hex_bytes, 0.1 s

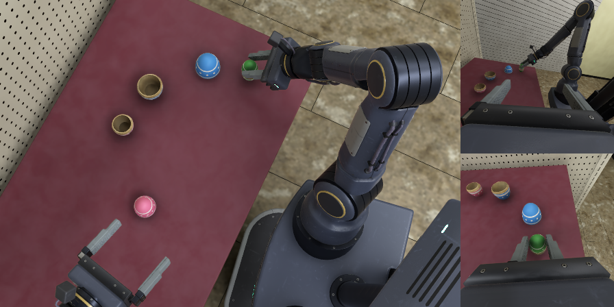R 47 1200 493, -68 69 24, 34 1 94, 36. L -168 985 57, 61 23 76, 79 -18 -58, 110. Camera 2116, 0 97 23, 100 0 0

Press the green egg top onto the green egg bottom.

7EC7FD810800800800FFF800800800800800800000
